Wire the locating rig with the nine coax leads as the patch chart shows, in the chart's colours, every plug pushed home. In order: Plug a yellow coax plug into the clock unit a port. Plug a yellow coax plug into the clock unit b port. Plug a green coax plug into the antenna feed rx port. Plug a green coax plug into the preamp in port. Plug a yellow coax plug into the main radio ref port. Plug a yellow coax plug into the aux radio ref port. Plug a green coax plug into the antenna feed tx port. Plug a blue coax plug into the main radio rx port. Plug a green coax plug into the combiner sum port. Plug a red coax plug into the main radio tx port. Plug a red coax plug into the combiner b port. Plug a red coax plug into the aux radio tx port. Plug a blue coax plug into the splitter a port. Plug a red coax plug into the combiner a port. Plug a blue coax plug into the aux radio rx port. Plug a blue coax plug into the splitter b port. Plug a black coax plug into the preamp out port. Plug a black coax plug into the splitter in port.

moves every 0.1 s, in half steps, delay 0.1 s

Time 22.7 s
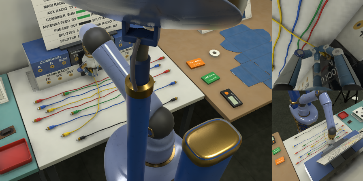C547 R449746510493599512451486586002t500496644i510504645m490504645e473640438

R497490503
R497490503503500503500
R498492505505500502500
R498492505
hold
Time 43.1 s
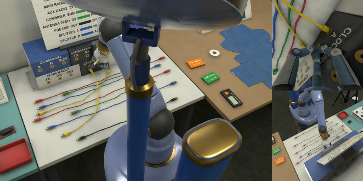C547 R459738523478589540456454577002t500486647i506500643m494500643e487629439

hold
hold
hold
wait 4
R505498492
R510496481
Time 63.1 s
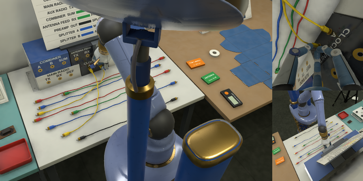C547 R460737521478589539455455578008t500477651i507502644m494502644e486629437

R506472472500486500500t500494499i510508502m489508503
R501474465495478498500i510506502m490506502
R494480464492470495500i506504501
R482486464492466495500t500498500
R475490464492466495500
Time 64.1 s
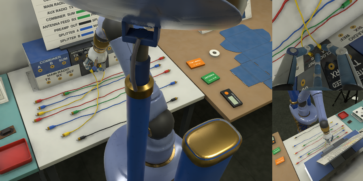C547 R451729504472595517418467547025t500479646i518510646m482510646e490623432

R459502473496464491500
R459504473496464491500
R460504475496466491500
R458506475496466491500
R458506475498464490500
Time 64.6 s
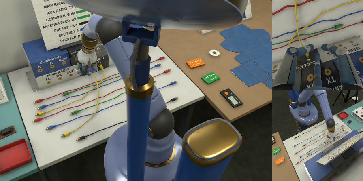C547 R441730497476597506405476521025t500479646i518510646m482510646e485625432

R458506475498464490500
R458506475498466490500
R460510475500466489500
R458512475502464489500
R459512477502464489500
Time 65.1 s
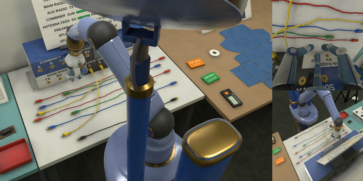C547 R429733489487599498402487486025t500479646i518510646m482510646e476632432

R460514479501464491500
R464518484502468493500
R469520486503472492500
R479516491504480494500
R488512496501488497500
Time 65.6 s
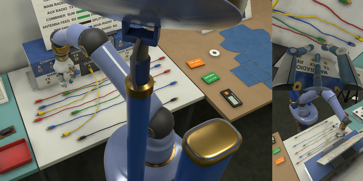C547 R420737485495600498409495459025t500479646i518510646m482510646e471637432

R496506500500494500500
hold
hold
hold
hold
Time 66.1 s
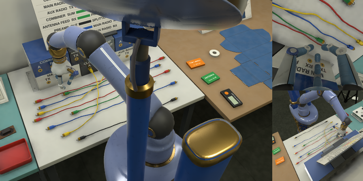C547 R419738484497600498411496454025t500479646i518510646m482510646e469639432

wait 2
R505518492
R511538485e491506493
R512540487
R507534491
R505526496
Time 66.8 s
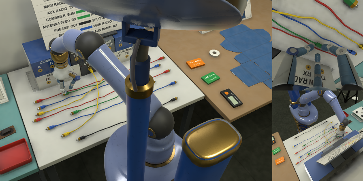C547 R420745482497600498411496454025t500479646i518510646m482510646e468640431

R502518499
R502512499
R500508500
hold
hold
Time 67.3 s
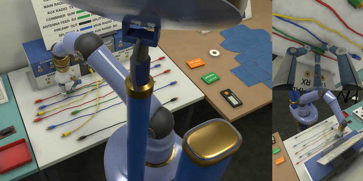C547 R421749481497600498411496454025t500480646i518510646m482510646e467641432

Rt500499501
R500502500t500504500i496498500m504498500
R500502500500500500500
Rt500502500i496498500m504498500
Rt500499500i496497500m504498500
Ri496497500m504498500
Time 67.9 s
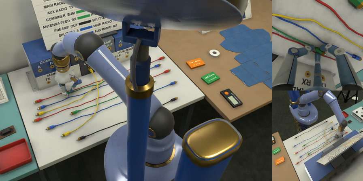C547 R421749481497600499411497454019t500481647i514509647m486508647e467641432

R498504501500500500500i500500499m504498500
R500504500t500504499i495497497m505497497
Rt500507498i492496496m507496496
hold
hold
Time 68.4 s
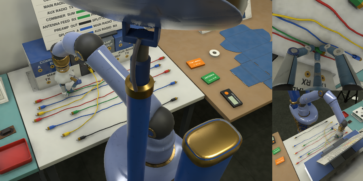C547 R421749481497600499411497454014t500482646i513506646m488506646e467641432

hold
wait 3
R498504501499500503500
R500504500496500506500
R500502500495500508500
R500502500495500510500
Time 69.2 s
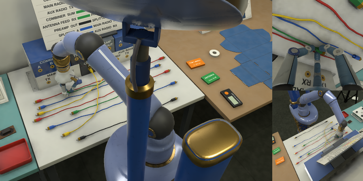C547 R422749481496600498411495454013t500483646i512506646m488505646e468641432

R499502498495500510500
R497502499494500511500
R497502499494500511500
R500500500495500510500
R499500498495500508500
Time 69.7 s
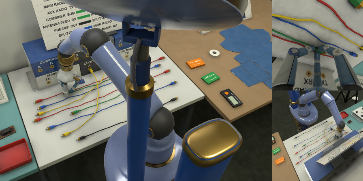C547 R422749482486599493412485454011t500483646i511505645m489505645e473639436

R497500499495500508500t500505498i493497497m506498497
Rt500506497i492496496m508497496
R500498500t500507497i491496495m509496495
R500494500i490496495m510496495
R502488499
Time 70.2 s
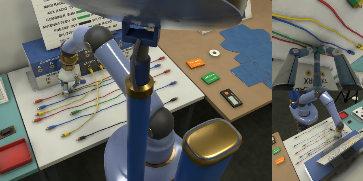C547 R421748481482598491413480455007t500489644i511504645m489504645e475638438

R503480501500504500500
R504470500500508500500
R511464500500518500500
R517462500501528497500
R522466502501536497500
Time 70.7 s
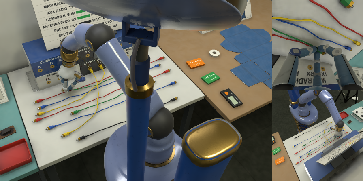C547 R423742482481598492410480461007t500488644i510504645m489503645e477634435

R530472505501538497500t500505498i488495494m512496494
R536476505500538496500t500506497i487495492m513495492
R538478504500536496500t500507496i485494491m515494491
R537478507500536496500
R536478510499536496500t500505497i488495493m512496493
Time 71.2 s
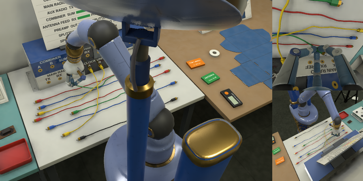C547 R432734483483598500402483497006t500489644i510504645m490503645e481626428

R537480512499538496500t500506497i486494492m514495492
R537480512500538496500t500507497
R534478515500536496500m515495492e499490481
R533478517499536496500
R531478520499536496500t500505497i488495493m512496493
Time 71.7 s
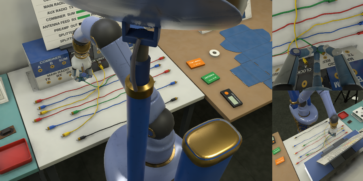C547 R442728487486599505406486531006t500489644i510504645m490503645e482623424

R530478523499538496500t500503498i489496494m511497494
R527480524499538498500t500505497i488495493m512496493
R522480528499536498500t500504498i489496494m511497494
R516482535499536496500t500505497i488495493m512496493
R509486539499536496500t500503499i490497495m510497495
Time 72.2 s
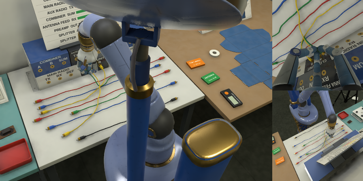C547 R449723493490599507420488559006t500489644i510503645m490503645e483622423

R499490541499536496500
R494494541499536498500
R490500536499532498500t500503498
R489502528499526498500t500505498i489496494m512496494
R491502516500516500500t500503498i490497495m510497495
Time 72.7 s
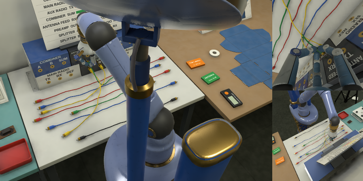C547 R448721503495600507444491582006t500488644i510503645m490503645e477629428

R497500508
hold
hold
hold
R500500500500502500500
hold
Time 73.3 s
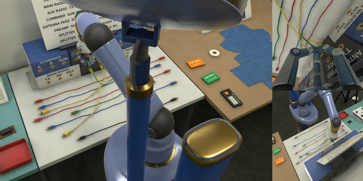C547 R447721506496600508450491586006t500488644i510503645m490503645e476631430

hold
R507500512503496501500
R514502525505494502500
R511502524505496502500
R502500516
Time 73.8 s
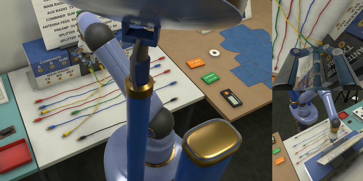C547 R449722509495599510448489585006t500488644i510503645m490503645e477631431

R498500511
R495500510
R496496506501500502500
R497494503503500503500
R499492503i489497494m511498494
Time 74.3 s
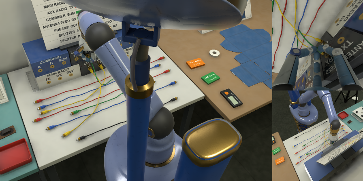C547 R448722511494599510448488585006t500489644i510503645m490502645e477632433

R497492503505500502500t500504498i487496493m512497493
R498494505t500505498i486495492m514496492
Rt500506497i485495491m515496491
Rt500505498i485496491
hold
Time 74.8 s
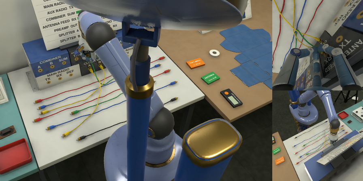C547 R448721512493599513449485584004t500492642i511501645m489501645e477632432

Rt500491505
Rt500488506i489497494m511497494
Rt500486506
Rt500487505i489499495m509500496
Rt500497502
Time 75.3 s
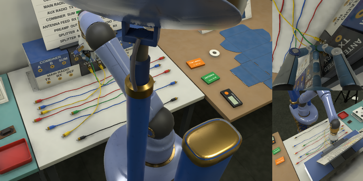C547 R448721512493599513449485584010t500482647i511500645m490500644e477631432

Rt500504499
hold
hold
hold
hold
R501496502505500502500
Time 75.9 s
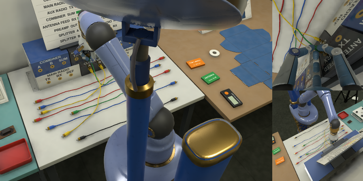C547 R448721512492599513448485584010t500482647i511500645m490500644e477631432

R499494503509502507500e501490485
R498492505512504508500
R497492508514504508500
R498490505514502508500t500504499
R500492500513500506500t500503499
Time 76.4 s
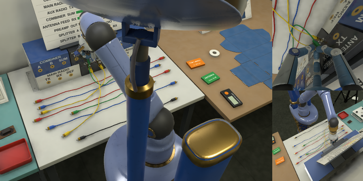C547 R447719514488597521451475584004t500482647i506500643m494500643e478629429

R500490500513500506500
R500490500512500508500
R500492500512500508500
R499492503513500506500
R497492503510500505500
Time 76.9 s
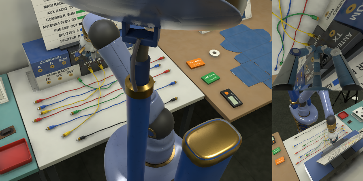C547 R447717514481593532454463580002t500485646i506500643m494500643e481624425

R499494503508500505500
R500494504508500505500
R498496505506500504500
R496498506503500503500
R498500505503500501500
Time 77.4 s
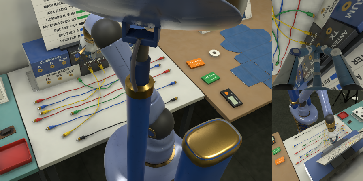C547 R446715515477589540455454577002t500485646i506500643m494500643e484622423

hold
R499500503
hold
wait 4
R505498492
R510496481
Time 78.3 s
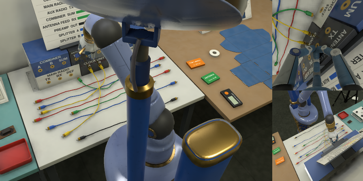C547 R446715516477588541456453576002t500485646i506499643m494499642e484621423

R514494475
R514496475
R513496478
R513496478
R511496483
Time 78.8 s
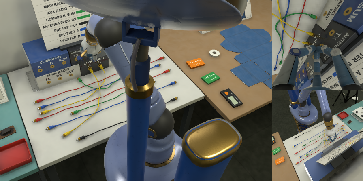C547 R449714510476588541456453576002t500485646i506500643m494500643e488617418

R506498489
hold
R501500497
hold
hold
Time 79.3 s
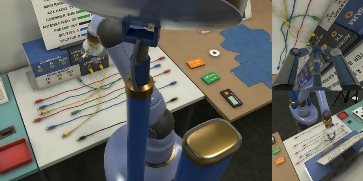C547 R451714507477588541456453576002t500485646i506500643m494500643e489616417

R484522493489494494500t500498500i508509504m492508504
R468546484480486486500t500495500i512511504m488510504
R461562483475484484500t500495500i511509503
R463564482474482482500
R466566485474482482500
